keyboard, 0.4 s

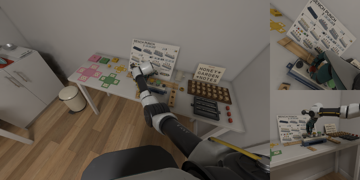R 95 605 626, 1 100 3, 34 -3 94, 17, tips 15 29 124, 24 61 125, 7 60 125, -10 43 56, -22 42 51. Base. Camera 1517, 0 77 64, 100 0 0

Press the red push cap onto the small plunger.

> f10 s1 x16 thumb 4 20 -12 index -2 -10 -5 middle -1 -10 -6 ring 0 0 1
